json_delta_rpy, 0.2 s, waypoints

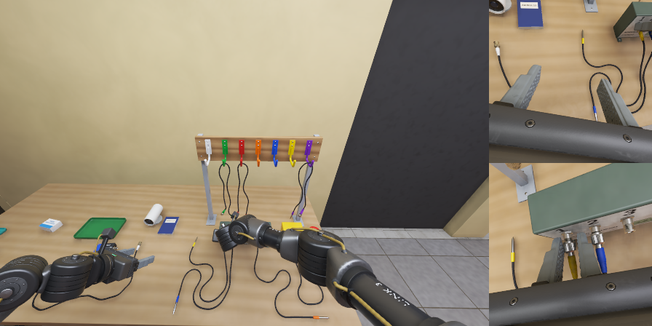R 655 83 84, 59 13 -80, -1 -99 -17, 19. L 492 349 208, 67 -23 -71, -33 -95 0, 75. Base. Head 0 31. Camera 140 2 787, 85 0 -52, 0 -100 0

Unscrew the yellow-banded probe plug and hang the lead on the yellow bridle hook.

{"right": {"position": {"x": 0.0, "y": -3.7, "z": -1.2}, "rotation": {"roll": -0.1, "pitch": 0.0, "yaw": 0.0}}, "left": {"position": {"x": 0.1, "y": -0.9, "z": 0.2}}, "head": {"pan": -0.2, "tilt": 0.1}}
